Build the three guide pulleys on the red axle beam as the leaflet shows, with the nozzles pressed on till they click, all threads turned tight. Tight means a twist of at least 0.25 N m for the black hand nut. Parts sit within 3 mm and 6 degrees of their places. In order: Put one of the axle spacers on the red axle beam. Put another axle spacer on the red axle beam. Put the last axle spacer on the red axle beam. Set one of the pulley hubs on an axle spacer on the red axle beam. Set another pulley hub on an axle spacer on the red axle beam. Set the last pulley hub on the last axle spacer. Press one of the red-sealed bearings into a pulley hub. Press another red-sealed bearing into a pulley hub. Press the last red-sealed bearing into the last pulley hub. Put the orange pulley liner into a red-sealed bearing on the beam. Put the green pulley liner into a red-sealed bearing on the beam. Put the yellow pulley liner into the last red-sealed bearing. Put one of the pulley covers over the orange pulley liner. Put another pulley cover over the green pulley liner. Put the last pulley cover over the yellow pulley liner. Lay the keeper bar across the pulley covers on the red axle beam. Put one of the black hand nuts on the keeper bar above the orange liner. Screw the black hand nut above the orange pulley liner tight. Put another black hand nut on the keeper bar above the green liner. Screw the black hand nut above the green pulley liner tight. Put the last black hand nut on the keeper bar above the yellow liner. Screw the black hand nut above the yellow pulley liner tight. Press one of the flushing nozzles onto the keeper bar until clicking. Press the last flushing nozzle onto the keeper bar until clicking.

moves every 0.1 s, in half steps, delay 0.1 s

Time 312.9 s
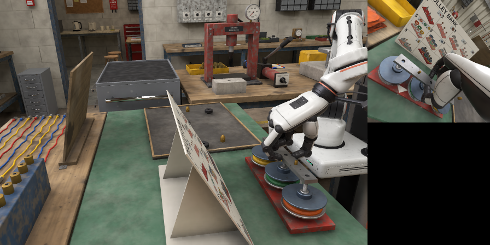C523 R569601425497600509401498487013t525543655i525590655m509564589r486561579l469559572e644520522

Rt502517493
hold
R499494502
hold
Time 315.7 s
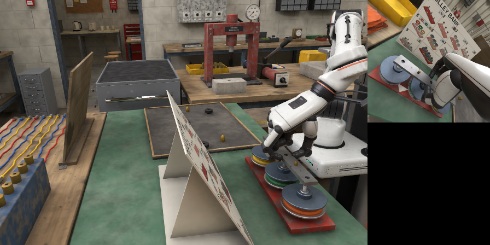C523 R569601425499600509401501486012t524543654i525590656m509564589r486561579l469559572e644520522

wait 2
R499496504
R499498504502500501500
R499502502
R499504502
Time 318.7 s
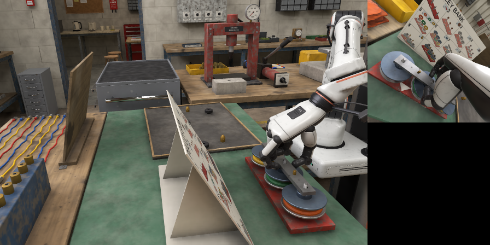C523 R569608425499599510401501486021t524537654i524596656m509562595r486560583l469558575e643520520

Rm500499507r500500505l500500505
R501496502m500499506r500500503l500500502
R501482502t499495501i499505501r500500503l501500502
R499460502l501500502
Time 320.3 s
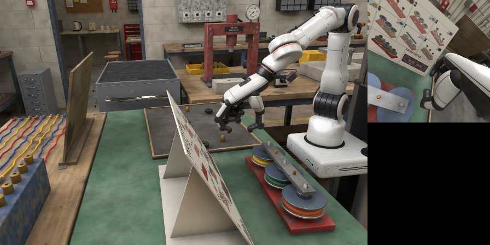C523 R542598468501600499400501498029t523531655i523602657m509562605r486557594l469555584e649515544

R436526578502494501500
R434530562501490502500
R438530551499490502500
R448530537499492502500
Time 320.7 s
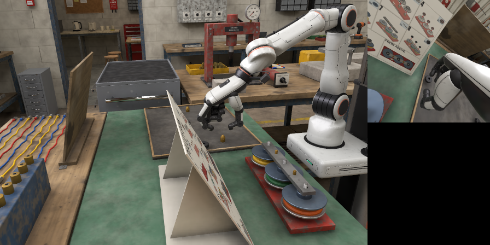C523 R528604485501600500400501493029t523531655i523602657m509562605r486557594l469555584e646515544

R461530526501494502500
R474528518501496502500
R484524512499496502500
R494520507
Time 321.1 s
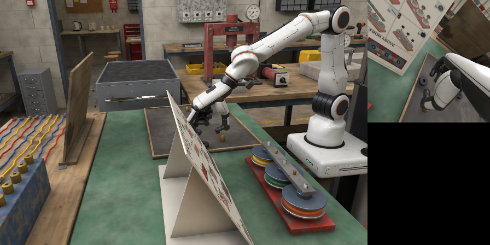C523 R519611491501600500401501488029t523531655i523602657m509562605r486557594l469555584e640516542

R499516504
R499510502
hold
R502500501
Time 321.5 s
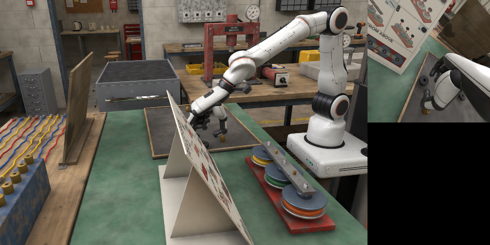C523 R517614492501600500401501487029t523531655i523602657m509562605r486557594l469555584e638516542

hold
hold
hold
hold
R491510493
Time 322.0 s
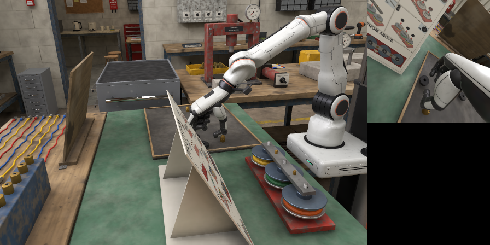C523 R517615492501600500401501487029t523531655i523602657m509562605r486557594l469555584e638516542

R483522487499500502500
R486532490
R495532496t501503499i501497499
R500526500t500502500i500498499l501500500
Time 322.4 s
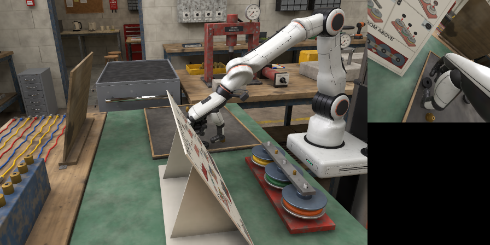C523 R515620490500600500401500487029t523531655i523602657m509562605r486557594l469555584e634518540

R502518501t501506499i501494498m500500497r500501497l501501498
Rt501502500i500499500m500500501r500501500l501500500
Rm500500501r500500501l500500501
Rt500499500i500501501
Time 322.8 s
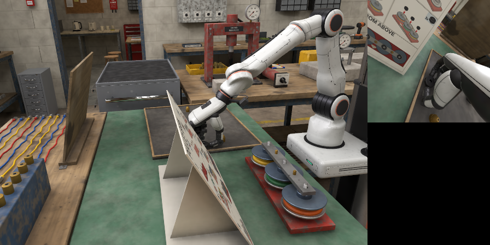C523 R515624489500600500401500487023t524536655i524598656m509562605r486557593l470556584e633518539

Rt500502500i500498500
Rt500505500i500495500
hold
Rt500501500i500499500
Rt500503498i501496498m500500498r500500498l500500499
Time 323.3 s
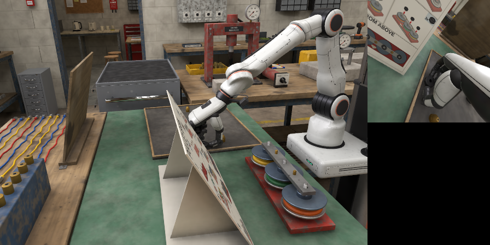C523 R515623489500600500401500487020t524538655i524596657m509562605r486557594l470556585e633518539

Rt501508496i502491496m500499495r500500496l501500496
Rt501513495i502487495r500500496
Rm500500495r500500496l501501496
Ri502488496m500500495r500500496l501501496
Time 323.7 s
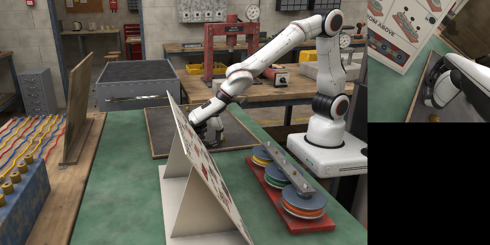C523 R515624489500600500401500487017t524539654i524594655m509561601r486557590l470556581e633518539

Rt502512497r500500496
Rm500500496r500501496l500501497
R501496502m500500496r499501496l500501497
R501478502
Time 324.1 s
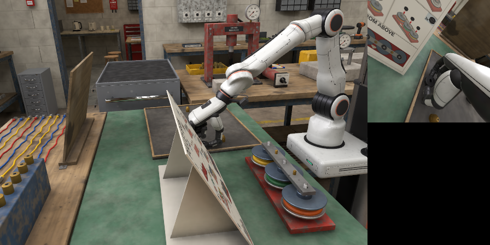C523 R515624489500600500401500487017t524539654i525594656m509561596r486557586l470557577e633518539

R504456499m500501496r499501496l500501497
R517434492500502500500
R535424485500506500500
R559426475500508500500m500502498r500502498l500501498
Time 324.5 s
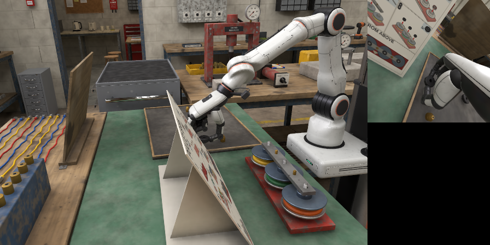C523 R516615489500600500401500488017t524539654i525594656m509562591r486558581l469558574e636517541

R577442464501510498500
R583456449
R579466435502500499500r500502499
R572474423501492498500
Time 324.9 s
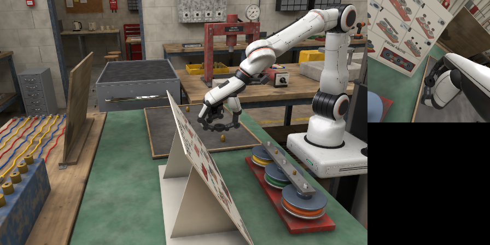C523 R531602481499600499400499494018t524539654i525594656m509564589r486560579l469559572e648515544

R560480413501486498500
R550486404501480496500
R545490400499476496500
R541490399499474498500
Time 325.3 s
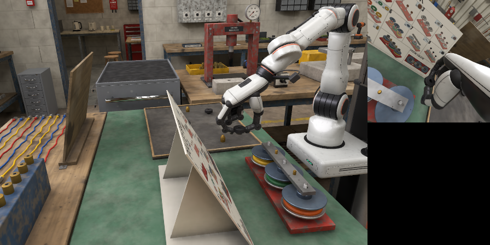C523 R544598462499600501401499484018t524539654i525594656m509564589r486561579l469559572e649515543

R541490399498472499500
R541490399498474499500
R543490400496476499500
R544490404497476497500
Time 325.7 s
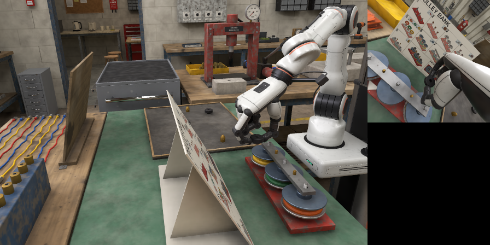C523 R553596439499600501406500466018t524539654i525594656m509564589r486561579l469559572e645516536

R543490408497478497500
R541492414496480499500
R538494424496482499500
R533494435498484499500
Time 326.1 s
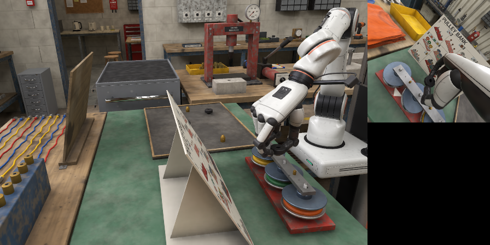C523 R562594419500600501413501451018t524539654i525594656m509564589r486561579l469559572e642519527

R529498442498486499500
R524502451496488499500
R523504457496490501500
R518504466498494501500
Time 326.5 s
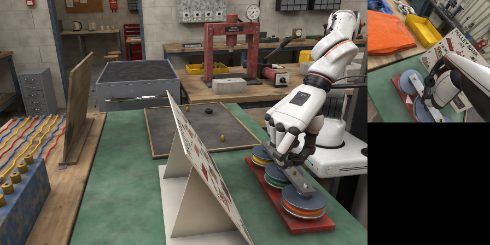C523 R568594405500600501419501442018t524539654i525594656m509564589r486561579l469559572e640521520

R516508473498494499500
R512510480498494499500
R508510488
R504510493498498499500
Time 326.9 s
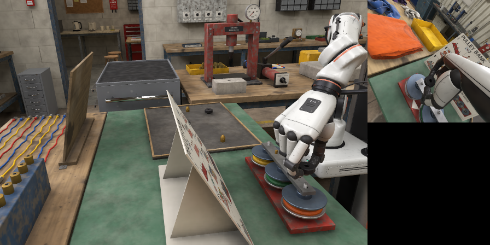C523 R571595399500600501422500438018t524539654i525594656m509564589r486561579l469559572e640523516

R503508497
R502506501
R502504501
hold
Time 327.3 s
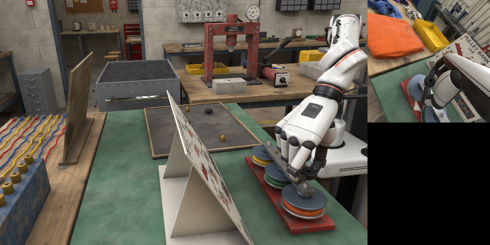C523 R572598397500600500422500437018t524539654i525594656m509564589r486561579l469559572e639523515

hold
R501498502
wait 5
R499506502t503512496
R499514504
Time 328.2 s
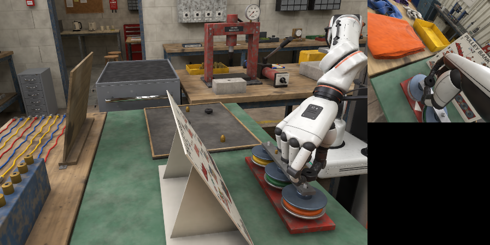C523 R572598397500600500422500437018t524539654i525594656m509564589r486561579l469559572e639523515

R499516504
R499512502
hold
R501506504
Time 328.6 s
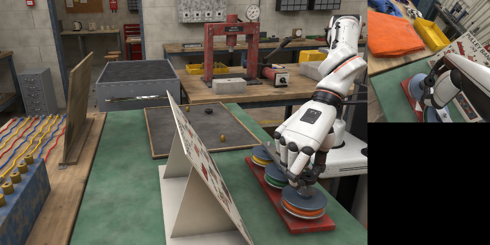C523 R572601397500600500422500437018t525539654i525594656m509564589r486561579l469559572e639523515

hold
hold
R499500502
R499492502
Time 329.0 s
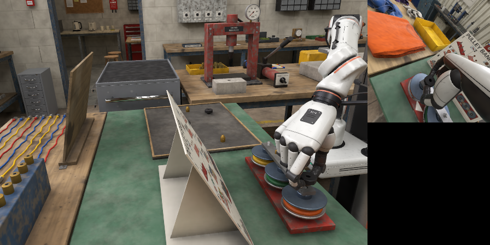C523 R572601397500600499422500437018t526540654i525594656m509564589r486561579l469559572e639523515

R501488502
R501484502
hold
hold
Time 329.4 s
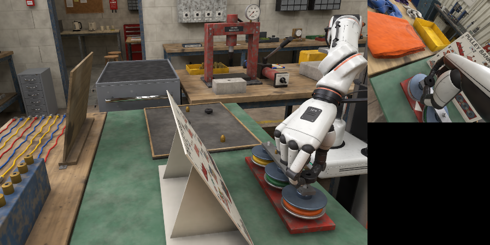C523 R572599397500600500422500437018t526539654i525594656m509564589r486561579l469559572e639523515

hold
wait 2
R499504504
R498512506
R499514504
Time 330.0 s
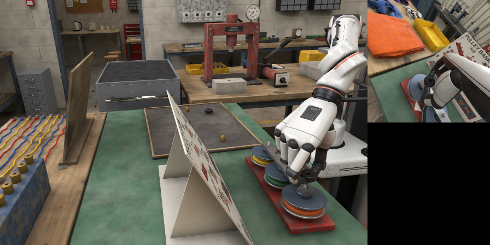C523 R572599397500600500422500437018t526539654i525594656m509564589r486561579l469559572e639523515

R499512502
hold
R499502502
hold
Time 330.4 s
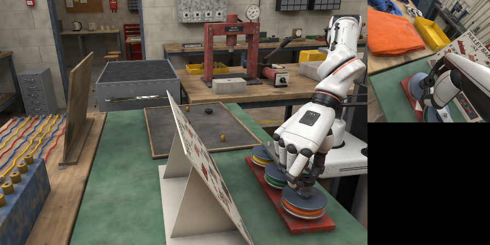C523 R572602397500600500422500437018t526539654i525594656m509564589r486561579l469559572e639523515

hold
R499498502500516500500t501517494i503484493r499500500
R499498502500534500500t501518494i503483493
R501498502502558501500t501519493i502482492
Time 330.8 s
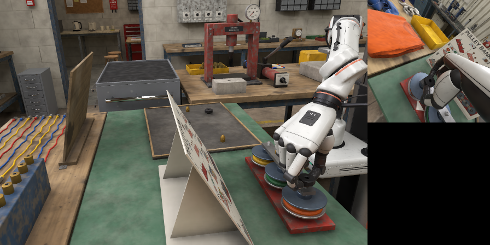C523 R572602398500600500417500444018t525539654i525593656m509564589r486561579l469559572e639524514

R501498502502578501500
R501498502501566502500t501510497i501491497
R499498502501532502500t501500500i501500500
Rt500499500i501501500
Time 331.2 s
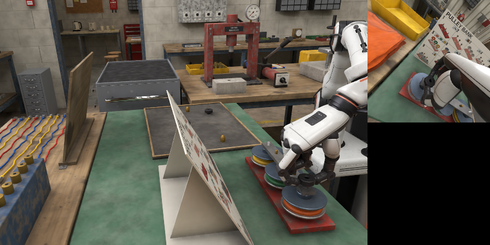C523 R572603398500600499401500486019t524539654i524593656m509564589r485561579l469559572e640528506

Rt500499500i501502500
Rt500499500i500502500
Rt500498500i500503500
hold
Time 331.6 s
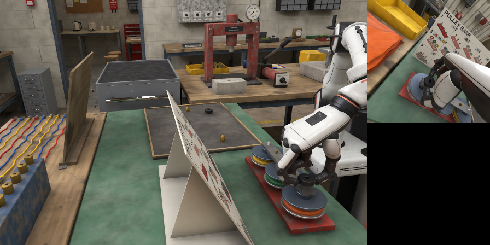C523 R572602398500600500401500487023t524536655i525596656m509564589r485561579l469559572e640529504

hold
hold
Rr501500500l499500500
R505494483
R510486449
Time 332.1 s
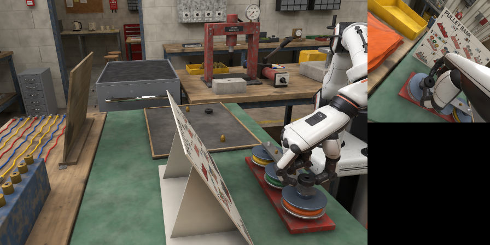C523 R572602397500600500401500487025t524534655i525597656m509564589r486561579l468559572e639529504

R513486441t499503500i498500500m500498517r500496515l502496513
R507492469t500507499i499496499m500498515r499496513l503496512
R501496496t500503500i499498501m500499513r499498512l502498510
Rt500503499i500498499m500500503r500500503
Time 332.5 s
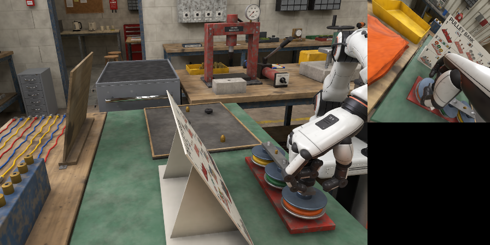C523 R573601388500600501401500487019t524539654i524596656m509562603r486557592l470555583e638535496

Rt500509497i501491497m500500497r500501498l500501498
Rt499499500i500499500m500500501r500500501l500500501
Rt500504499i501494499m500500499r500500498l501500499
Rt500495502i499504502m500500503r500500502l501499502
